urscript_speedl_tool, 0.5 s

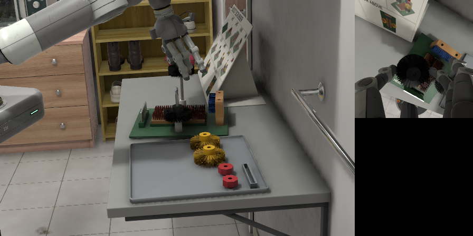R -16 519 1883, 24 97 6, 43 -5 -90, 79, tips 0 -54 176, 30 95 176, 0 48 178, -30 94 176. Camera 690, -2 35 94, 100 5 0

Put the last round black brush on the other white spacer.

speedl(in_tool([-0.029, -0.007, 0.118, -0.01, 0.00, 0.02]), a=5)
rq_move(148)
set_thumb([0.000, 0.000, 0.000])
set_index([0.000, 0.000, 0.000])
set_middle([0.000, 0.000, 0.000])
set_ring([0.000, 0.000, 0.000])
